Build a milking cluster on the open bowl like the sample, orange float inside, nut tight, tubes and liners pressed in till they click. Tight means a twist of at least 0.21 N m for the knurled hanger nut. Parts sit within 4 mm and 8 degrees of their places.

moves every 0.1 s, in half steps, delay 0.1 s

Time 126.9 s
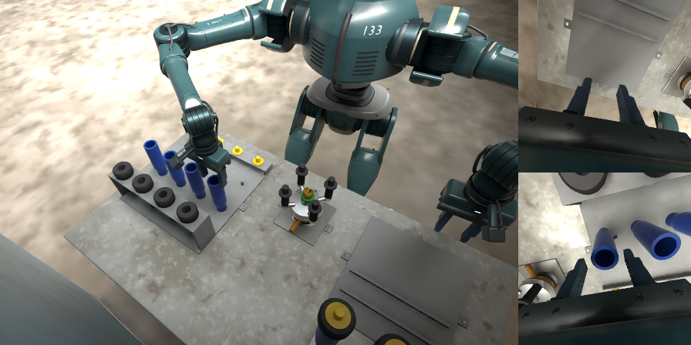C550 R461667377500600500416500554057e434601448 L595651327500600500413500550040e659595366

R502546501
R500540500
R500526500
hold
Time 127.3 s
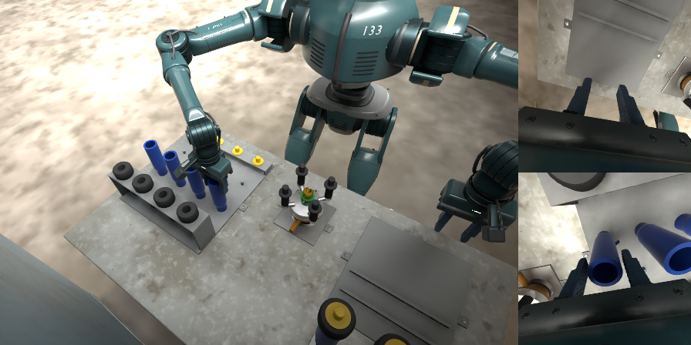C550 R461676378500600500416500554052e434605447 L595651327500600500413500550040e659595366

hold
R500500500500500500485
hold
hold
hold
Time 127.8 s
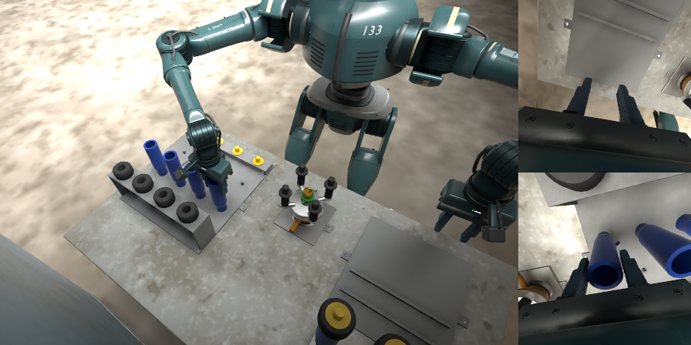C550 R461677378500600500416500554043e434606447 L595651327500600500413500550040e659595366

hold
hold
R500474500
R504448500500502500500
R518422492500506500500
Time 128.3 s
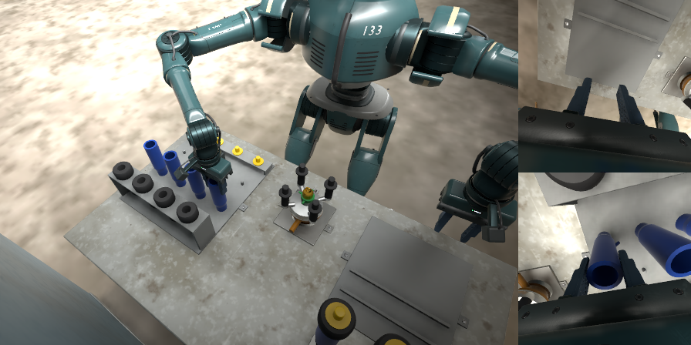C550 R461675378500600500416500554043e434605447 L595651327500600500413500550040e659595366

R535414486500512500500
R555414480500518500500
R566420478500522500500
R574424475500524500500e527460450
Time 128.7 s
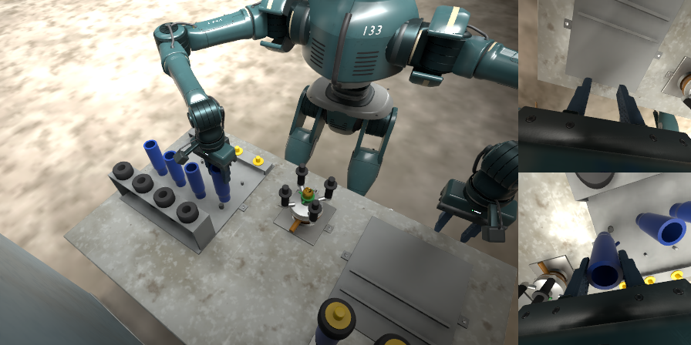C550 R467659375500600500420500560043e435599444 L595651327500600500413500550040e659595366

R575426473500524500500
R576428473500524500500
R579430472500526500500
R584436470500528500500
